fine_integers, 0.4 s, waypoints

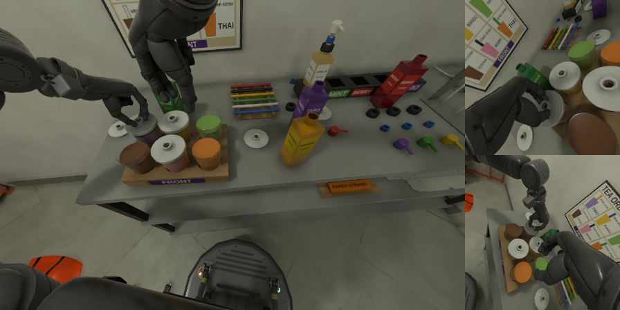R 366 147 269, 0 0 -100, 51 86 0, 37, tips 15 21 125, 24 73 125, 7 73 126, -10 40 66, -21 40 59. L 438 339 133, 0 0 -100, -94 34 0, 16, tips 15 -31 124, 23 -62 125, 6 -63 125, -10 -43 56, -22 -42 51. Base. Head 10 45. Camera 168 17 426, 54 12 -83, 17 -98 -3
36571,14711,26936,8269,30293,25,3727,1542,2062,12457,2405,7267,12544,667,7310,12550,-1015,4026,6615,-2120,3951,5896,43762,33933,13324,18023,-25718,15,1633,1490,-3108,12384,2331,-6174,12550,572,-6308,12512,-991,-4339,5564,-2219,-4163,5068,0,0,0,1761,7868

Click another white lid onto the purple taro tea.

39086,12459,23937,11502,29245,-18,3771,1533,2020,12459,2402,7274,12542,671,7317,12547,-1018,4028,6623,-2166,3951,5829,43799,33931,13211,18021,-25718,15,2105,1497,-2825,12418,2318,-6467,12570,574,-6595,12537,-1001,-4360,5553,-2155,-4178,5140,3,-11,-3,1746,7864
